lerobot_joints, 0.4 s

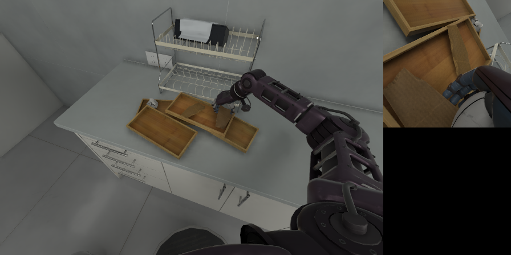R joints 52 55 -53 83 77 -62 -40, 548 -287 873, 8 -23 -97, 57 81 -15, 51, tips 12 8 105, 18 71 105, 3 71 105, -11 71 102, -23 73 92. Torso joints 665. Base. Head -16 52. Camera 123 -23 1379, 59 -17 -79, -27 -96 0
{"j1.pos": 51.8, "j2.pos": 54.6, "j3.pos": -53.0, "j4.pos": 83.3, "j5.pos": 77.1, "j6.pos": -62.4, "j7.pos": -39.7, "grip.pos": 63, "thumb_x.pos": 12.4, "thumb_y.pos": 7.8, "thumb_z.pos": 104.8, "index_x.pos": 17.7, "index_y.pos": 70.9, "index_z.pos": 105.4, "middle_x.pos": 3.4, "middle_y.pos": 71.3, "middle_z.pos": 105.5, "ring_x.pos": -10.8, "ring_y.pos": 71.4, "ring_z.pos": 102.0, "little_x.pos": -23.1, "little_y.pos": 72.9, "little_z.pos": 91.6, "t1.pos": 664.5, "forward.pos": 0.0, "left.pos": 0.0, "turn_left.pos": 0.0, "pan.pos": -15.8, "tilt.pos": 52.1}

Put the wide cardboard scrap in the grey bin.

{"j1.pos": 52.2, "j2.pos": 57.1, "j3.pos": -52.0, "j4.pos": 85.2, "j5.pos": 78.8, "j6.pos": -64.0, "j7.pos": -40.0, "grip.pos": 62, "thumb_x.pos": 12.5, "thumb_y.pos": 7.9, "thumb_z.pos": 104.8, "index_x.pos": 17.7, "index_y.pos": 69.9, "index_z.pos": 105.9, "middle_x.pos": 3.2, "middle_y.pos": 70.7, "middle_z.pos": 105.7, "ring_x.pos": -10.8, "ring_y.pos": 71.5, "ring_z.pos": 102.0, "little_x.pos": -23.2, "little_y.pos": 72.8, "little_z.pos": 91.8, "t1.pos": 664.5, "forward.pos": 0.1, "left.pos": 0.1, "turn_left.pos": 0.0, "pan.pos": -15.8, "tilt.pos": 52.1}
